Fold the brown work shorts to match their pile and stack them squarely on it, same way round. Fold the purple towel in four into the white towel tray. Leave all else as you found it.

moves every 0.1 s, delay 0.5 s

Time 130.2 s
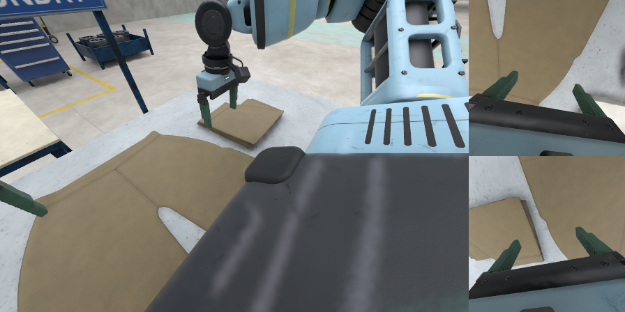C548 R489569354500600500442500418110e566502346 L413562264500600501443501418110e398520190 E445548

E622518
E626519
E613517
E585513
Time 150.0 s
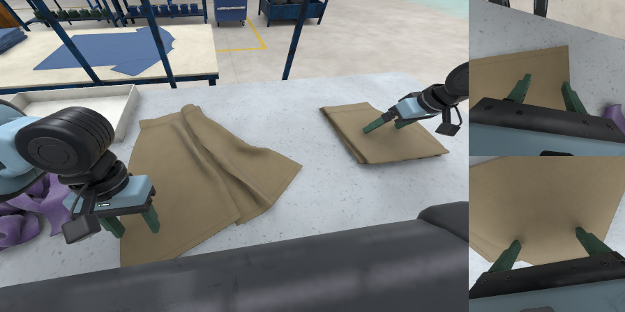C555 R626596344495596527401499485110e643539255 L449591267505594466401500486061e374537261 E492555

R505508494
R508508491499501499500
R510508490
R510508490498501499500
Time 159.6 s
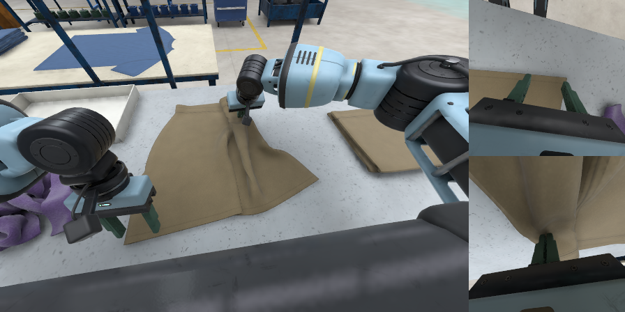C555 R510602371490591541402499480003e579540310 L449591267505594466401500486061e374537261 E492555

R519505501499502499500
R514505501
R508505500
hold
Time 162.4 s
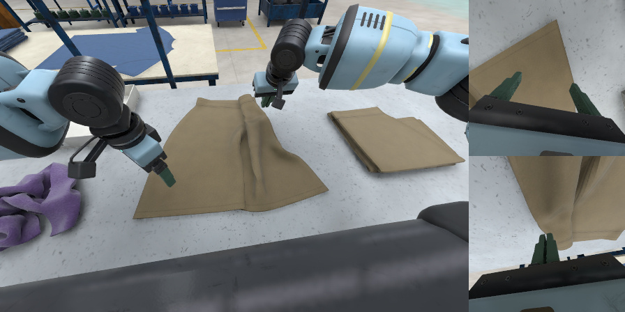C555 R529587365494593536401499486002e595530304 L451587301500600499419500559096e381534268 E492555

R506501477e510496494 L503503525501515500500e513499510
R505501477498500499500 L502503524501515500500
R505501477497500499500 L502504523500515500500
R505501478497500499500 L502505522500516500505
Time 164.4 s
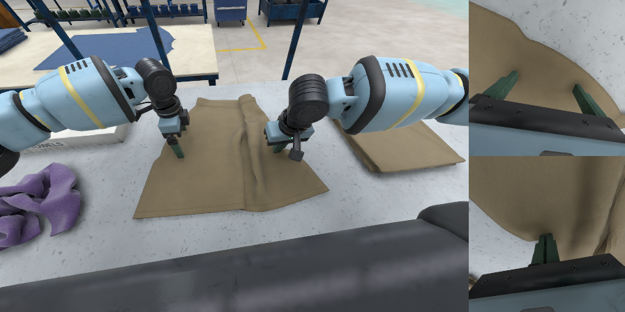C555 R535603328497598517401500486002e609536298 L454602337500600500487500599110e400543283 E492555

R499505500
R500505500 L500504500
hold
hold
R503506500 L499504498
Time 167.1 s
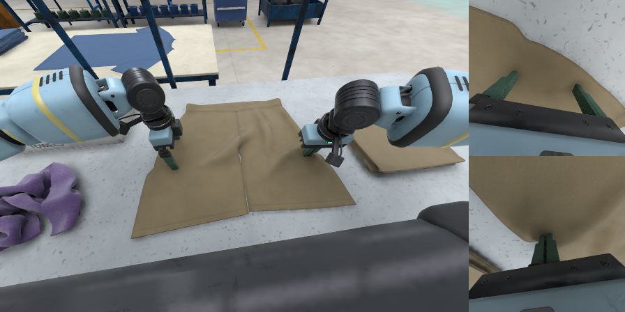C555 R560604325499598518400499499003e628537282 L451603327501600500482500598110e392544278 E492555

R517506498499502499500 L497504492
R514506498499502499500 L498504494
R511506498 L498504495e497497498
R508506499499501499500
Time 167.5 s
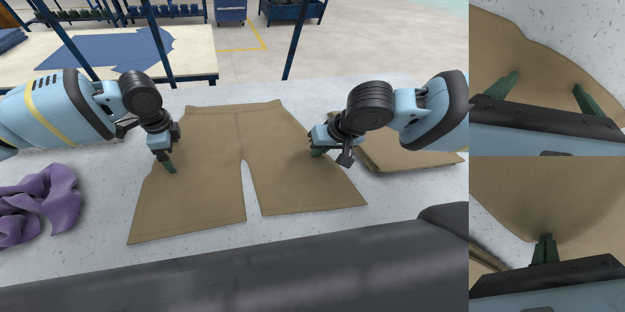C555 R566604324499598518400499502002e632538277 L450603324500600500481500598110e390544276 E492555

hold
hold
hold
R504498500499500499505 L498497499499499501500
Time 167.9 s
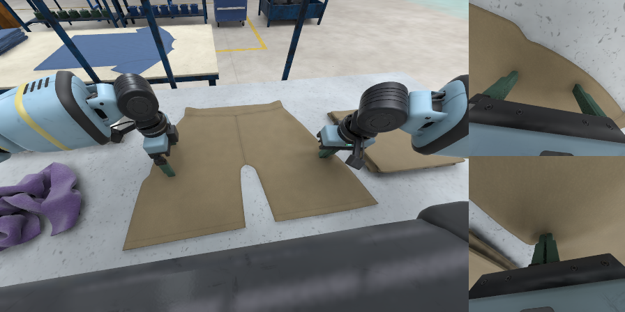C555 R572604323500598518400499506002e635539272 L450603321501600500480500598110e388544275 E492555

R504490500499499499507 L498489499499498501500
R501480501500498499500e500491500 L499480499500498500500
R497474501501498499506 L499476498500496500496
R495475503501497499500 L499479497500492500500
R493479505502497500506 L499482495500489500495
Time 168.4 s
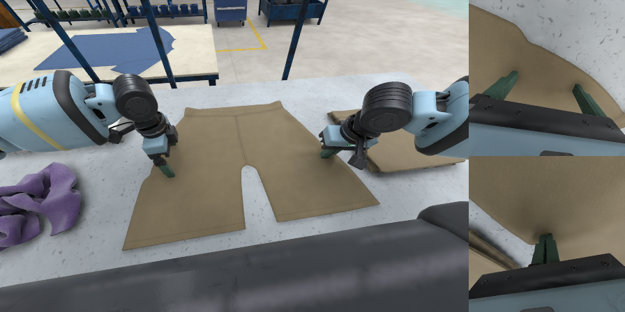C555 R573604323500598518400499506002e635539271 L450602320501600500480500598110e388543275 E492555

R491482508503497500500 L497484491500487501500
R487483511503497500506 L495485486500485501495
R484484515503497500500 L493487481500484500500
R481486518503497500506 L492489478500484500496
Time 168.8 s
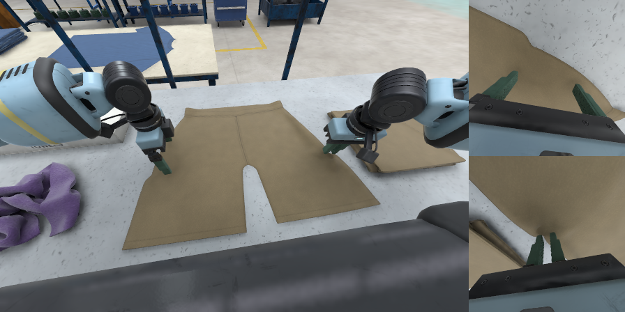C555 R573596323500598518400500504014e635536271 L449595320500600500476500597106e387540274 E492555

R478488520503496500500 L491492475499484500500
R477491522503497501503e482490520 L491494473499485500500e484495484
R480494519503498501500 L492496477500488500500e486495485
R486497513502498500500 L495498483500492500500e490496489
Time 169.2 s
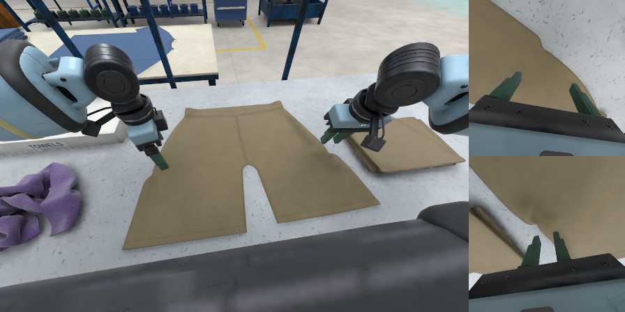C555 R569588326499598521400500499026e633533274 L448588316500600500458499591096e385536272 E492555

R493499507 L498500491e496499495
L499500497499499500497
hold
R500501500
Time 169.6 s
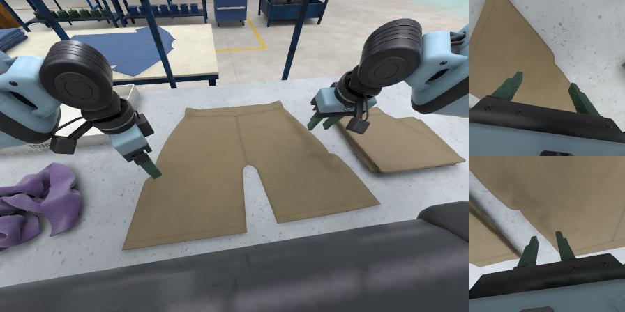C555 R560582335498597525400499494035e626530282 L444584305500600500438500578092e378534266 E492555

hold
hold
hold
R494500503 L501500498500498500500
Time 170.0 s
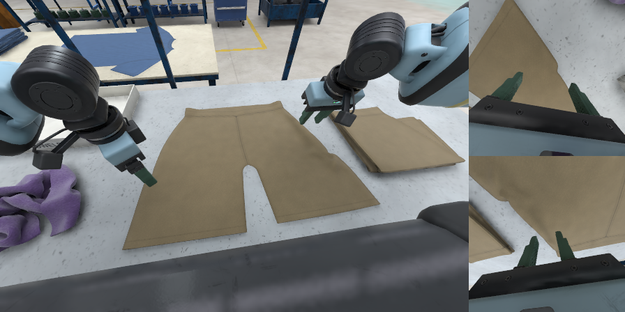C555 R556582339498596527400500493035e623528286 L443584300500600500432500573089e376534263 E492555

R486500506501500500503 L501501495499496500497
R478500508502499500500 L501501492498494500500
R474500510502499501503 L501501490497493500497
R472500511502499501500 L501500489497493501500
R472500511502499500500 L501500489497492501500
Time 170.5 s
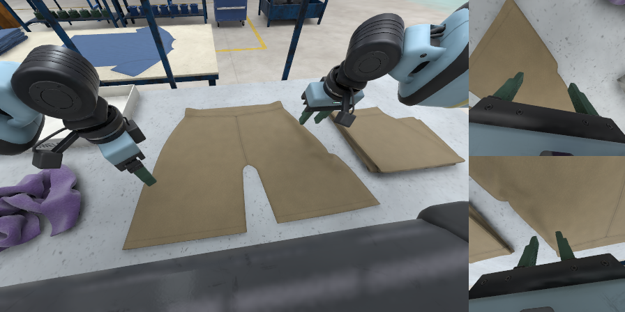C555 R556582339498596527400500493035e623529286 L443584300500600500432500573089e376534263 E492555

R471500510502499500500 L501501489497492500500
R471500510502499501504 L501501489497492500495
R472500510503499501500 L502501489498492500500
R472500510503499501500e476495512 L502501489498492501500
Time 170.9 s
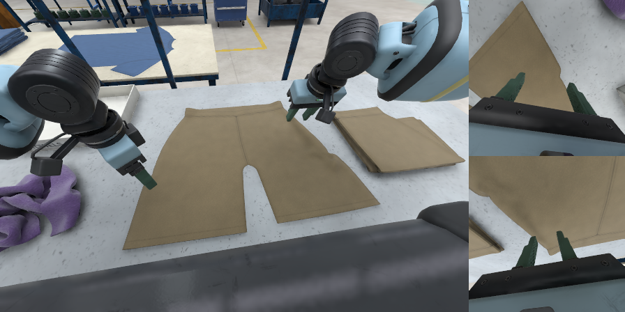C555 R547582343497596529400499492039e617528291 L443584297500600497425502566084e376534263 E492555

R472500510502499500500e474495512 L501502489497492501500
R472500510502498500503 L501502490497493500496
R471500509502498501500 L501502490497492500500
R471500509502499501500 L501502490497492500500
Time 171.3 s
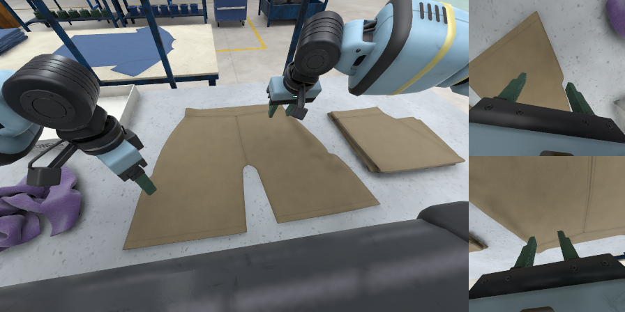C555 R534582348496595532400499490043e607528298 L444584292500600493418504557079e375534262 E492555

R472500509502499500500 L501502490497492500500
R472500509502499500504 L501502490497492500495
R472500509503499501500 L501502490497492501500
R472500509e473497505 L502502490497492501500
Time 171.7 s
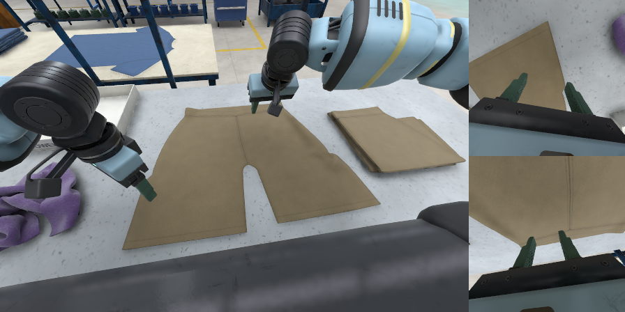C555 R522581353495593535401500488046e596526303 L445585287500599489412506547075e375534262 E492555

R471500508502499501500e472499505 L502502491497492501500
R470500508502499500503e471501504 L501502491497492501497e498497498
R470502508502500500500e471502503 L501502490497491501500
R469503508 L501502490497491502500
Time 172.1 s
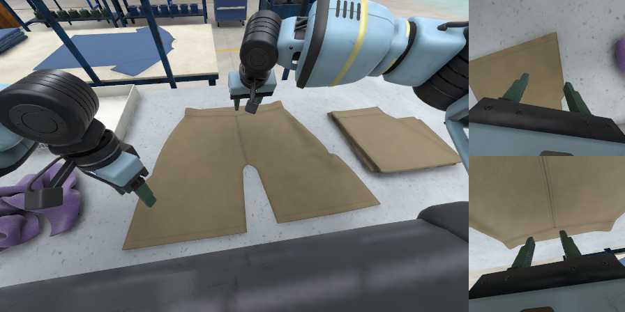C555 R510581357495592538401500487050e584527307 L445585283502599485407507535070e374535261 E492555

R468505508501500501500 L501503491497491502500
R468506508502500501503 L501504491497491502497
R469506507 L501504491497491502500
R469507507 L501504491497491502500
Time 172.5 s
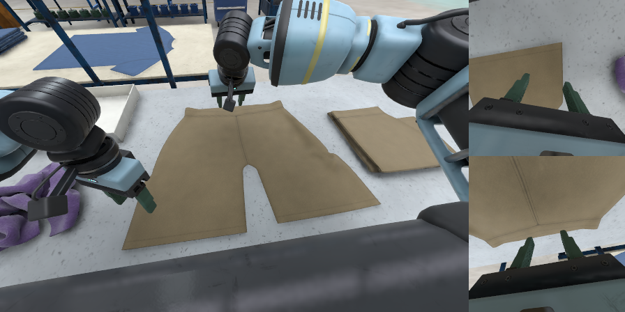C555 R497581361494591541401500486053e572527309 L446586279502598480403507523067e374534260 E492555

R470508507502500500500 L501505491497491501500
R472509507502500500504 L501506492496491501496
R475510506502500501500e473506493 L501507492496491502500
R478511506 L501508492497491502500
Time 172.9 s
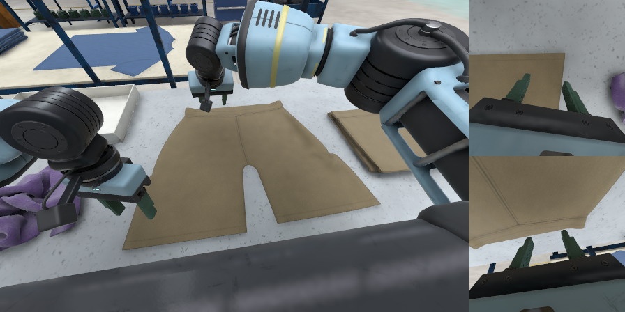C555 R483584365493590543401500486056e558529310 L446588275502597476400504509064e373534260 E492555

R481515506 L501510492498494501500
R483520505 L501514493499497501500
R488525503 L501519495
R494528502 L501521497500499500500
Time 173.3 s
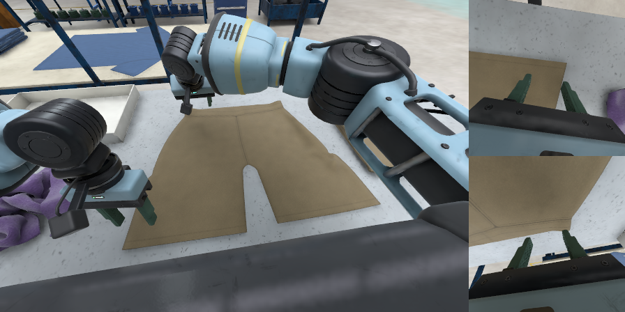C555 R471587368494589545401500486060e543533308 L447590271504596472400502495060e373536259 E492555

R498523501 L501518498
R499515500 L500512499
R500508500 L500506500
R500505500500500500497
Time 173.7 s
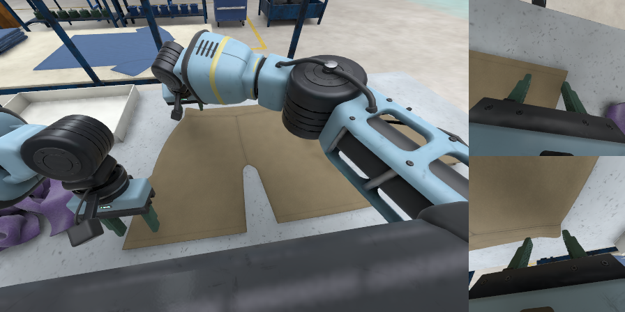C555 R463594370493589546401499486060e532538304 L447596268504595469401500487060e373538259 E492555

R500505500500500500490
R500505500499500500490
R500505500499500501497
R500505500499500501490
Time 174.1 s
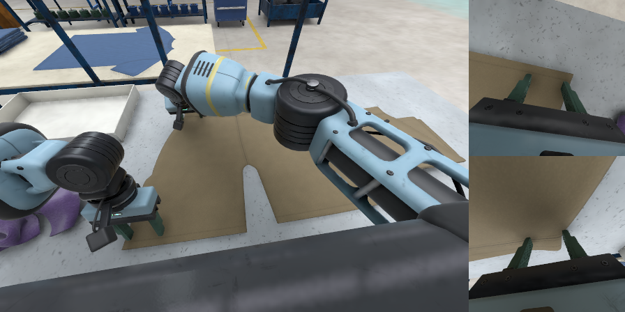C555 R462602371493588546401500486060e528544303 L447602267504595469401500486060e373542260 E492555

R500505500499500501497
R499505500499500501504
R500505500
hold
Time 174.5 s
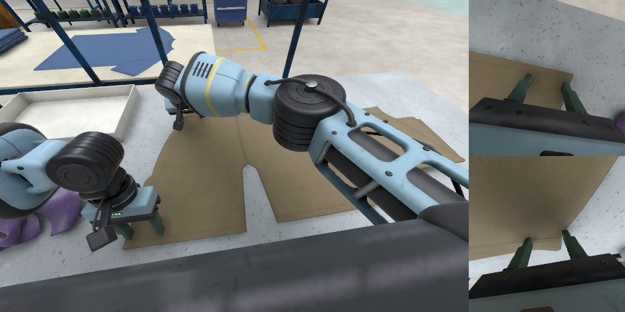C555 R462602371494588547401500486060e528544303 L447602267504595470401500486060e373542260 E492555

hold
R502505500499500500496 L501502501500500500495
R503505501499500500490 L502502501500500500490
R504505501 L503503501
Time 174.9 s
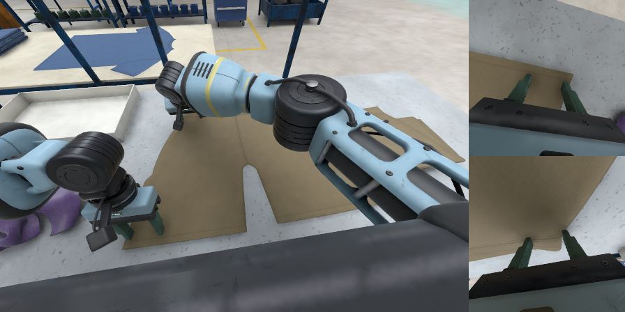C555 R462602371493588547401500486059e528544303 L447602267504595470401500486060e373542260 E492555

R503505501499500501495 L503502501500500500494
R504505501 L503502501
R504505501499500501494 L503503501499500500494
R504505501 L503502501
R503505501499500500495 L503502501500501500495
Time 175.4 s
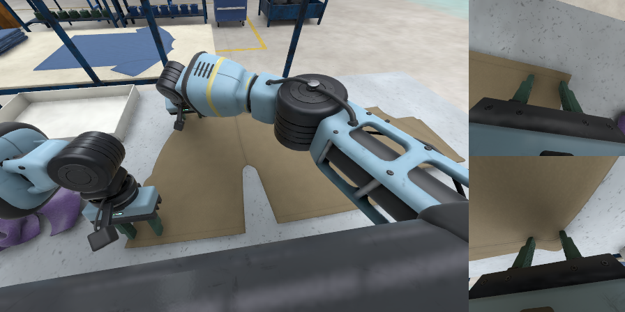C555 R462602371493588547401500485049e529544303 L448602267504595470401500486050e373542260 E492555

R504505501 L503503501
R504505501499501500494 L503502501500500500494
R505505501 L503502501
R504505501499500500495 L503503501500500500495
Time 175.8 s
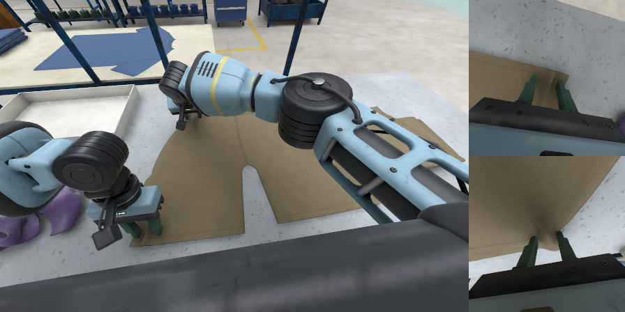C555 R464602371493588547401500485038e531544304 L449602268504595469401500486038e374543261 E492555

R504505501 L503502501e502498503
R504505501500500500495e504498502 L503502501500500500494e502497503
R505504501 L503503501
R504505501499500500494 L503503501499500500494
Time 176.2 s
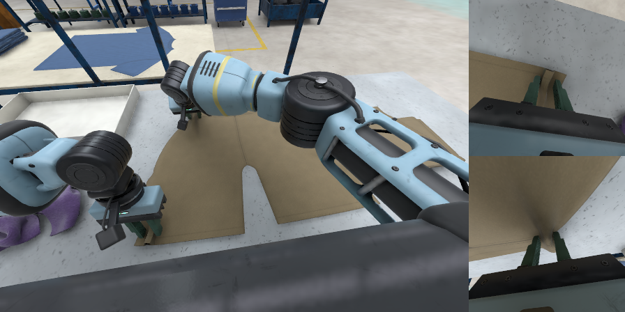C555 R465602371493588547401500486027e532544304 L450602268504595469401500486027e375543262 E492555

R504505501 L503503500
R504505501499500500496 L503503500500500500496
R505505501 L503503500
R504505501 L503502500500500500495
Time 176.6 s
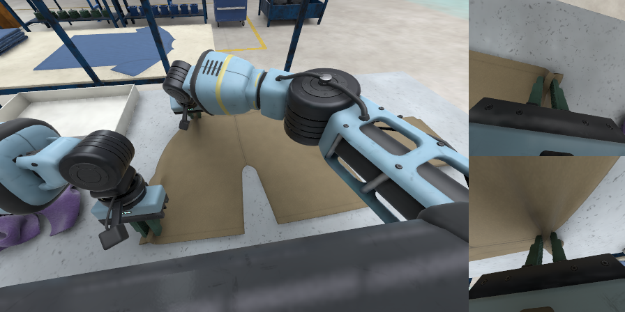C555 R466602371493588547401500485017e533543305 L452602268504595470401500487016e376542264 E492555

R504505502 L504502501499500499495
R505504502
L502503500500500500500
hold
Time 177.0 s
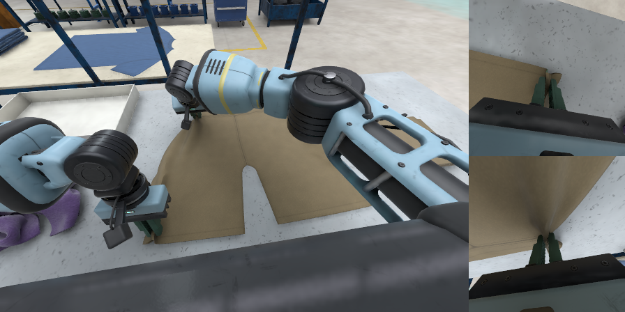C555 R467602372493588547401499485009e535542306 L453602268504595470401500486010e377542265 E492555

L501502500500500500490
hold
L500502500
R503501501 L500497500
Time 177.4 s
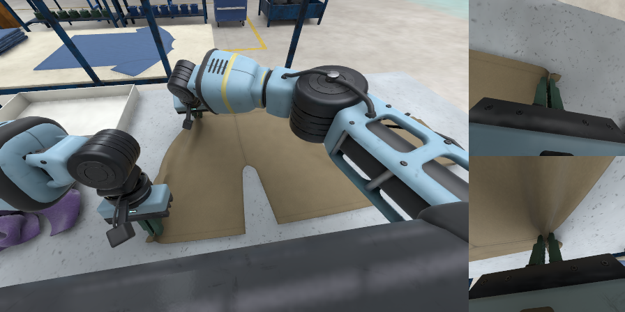C555 R468602372492588547401499485008e536542306 L454602268505595469401500486004e378542266 E492555

R503498501 L501490500
R503493501 L502483500
R503489501 L503478500
R503487500 L504477500
R502488500 L504477501
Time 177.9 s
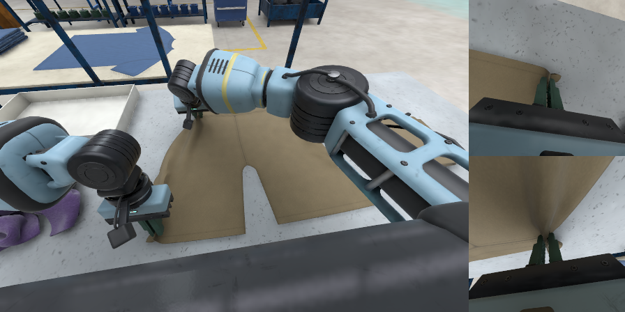C555 R468602372492588546401499485008e536542306 L454602268504595470401500486004e378542266 E492555

R502490501 L505478501
R503491501 L507478501499500500500
R503491501 L510479501e511484508
R503492501 L512479502e512485509
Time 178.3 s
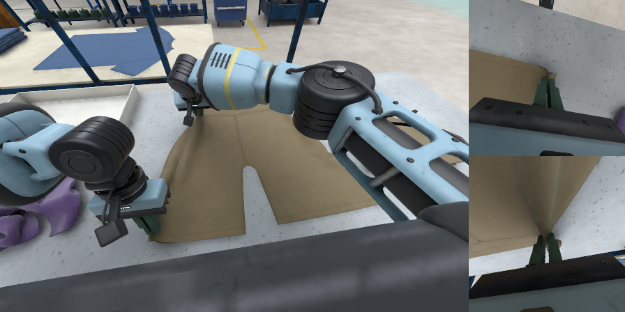C555 R470599372493588546401500485008e538541306 L455594268505595470401500486004e378539266 E492555

R503492500499500500500 L513480502499500500500e512488510
R503493500 L514481503
R502493501 L515482503
R503495501 L516484503
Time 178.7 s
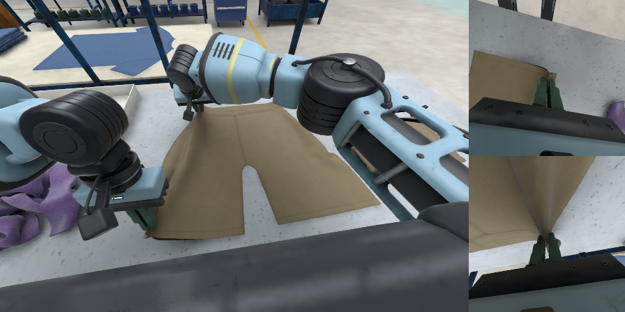C555 R471594372493589546401499485008e539538307 L458584269505595469401500486004e380534268 E492555

R503494501499500500500 L516484503499500500500
R503495500499500501500 L517486503
R503494501 L518486503
R504494501500500502500 L519487503
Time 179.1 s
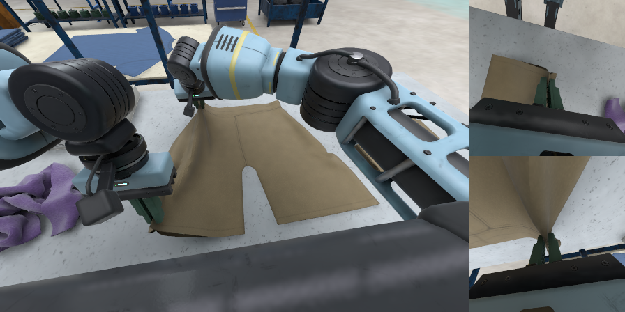C555 R472592372493589545401499485008e540537307 L464576270505595468401500486004e385528272 E492555

R503495500499500502500 L520488503499500500500
R503496501 L521489503
R504496501499500501500 L521489503
R504496501 L521490503e522489507
